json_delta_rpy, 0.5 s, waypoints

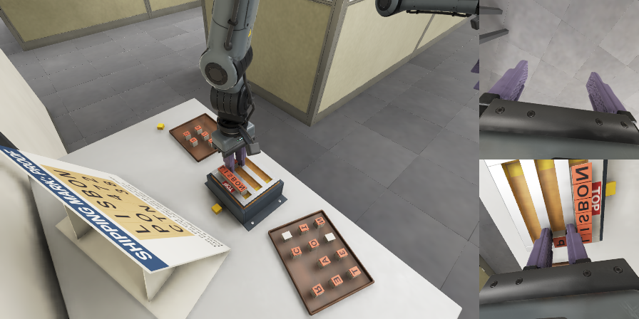R 34 -569 86, 0 0 -100, -34 -94 0, 26. L 531 -57 217, 0 0 -100, 0 100 0, 94. Camera 257 -915 561, -34 57 -74, 87 50 -2

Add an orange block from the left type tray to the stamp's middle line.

{"right": {"position": {"x": 18.8, "y": -6.3, "z": 30.0}, "rotation": {"roll": 0.0, "pitch": 0.0, "yaw": -14.2}, "grip": 0.36}, "left": {"position": {"x": 0.1, "y": -0.1, "z": 0.2}}}
